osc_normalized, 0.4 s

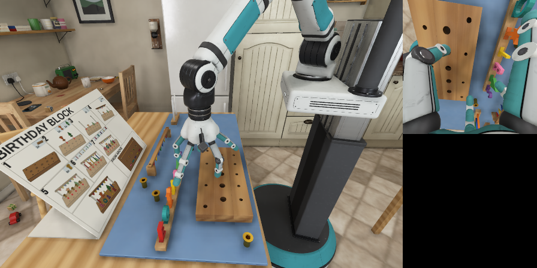R 413 474 113, 0 -1 -100, 83 -56 0, 119, tips 0 -69 147, 112 -37 129, 39 54 147, -39 54 147, -112 -37 129. Base. Camera 284 905 473, 24 -83 -51, -96 -27 -2

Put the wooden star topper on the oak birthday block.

[0.332, 0.455, 0.147, 0.003, 0.003, 0.906, -0.14, 0.000, 0.060, 0.000, 0.000, 0.000, 0.000, -0.052, -0.066, 0.000, 0.052, -0.070, 0.000, 0.000, 0.000, 0.000, 0.000, 0.000, 0.000]
